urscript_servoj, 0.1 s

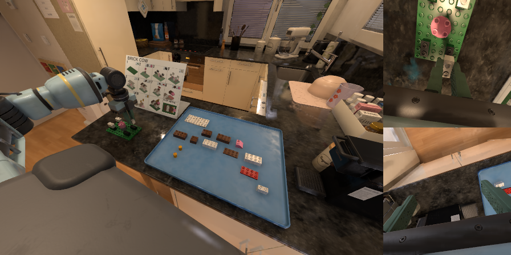R joints 4 118 45 135 128 -89 59, 289 -285 1168, 0 0 -100, 0 100 0, 110. L joints 90 82 -70 93 88 -91 -74, 425 546 983, 0 -1 -100, 100 8 0, 14. Torso joints 464. Base. Head 30 43. Camera 149 41 1387, 64 36 -68, 49 -87 0
servoj([0.0715, 2.0556, 0.7806, 2.3510, 2.2284, -1.5484, 1.0271]) # right
rq_move(0) # right
servoj([1.5745, 1.4253, -1.2270, 1.6303, 1.5298, -1.5883, -1.2947]) # left
rq_move(222) # left
set_torso([0.464])
set_base([0.000, 0.000, 0.0000])
set_head([0.5177, 0.7498])

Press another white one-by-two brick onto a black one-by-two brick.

servoj([1.5539, 1.4252, -1.2361, 1.6185, 1.5203, -1.5583, -1.3068]) # left
rq_move(238) # left
set_base([0.000, 0.000, 0.0001])
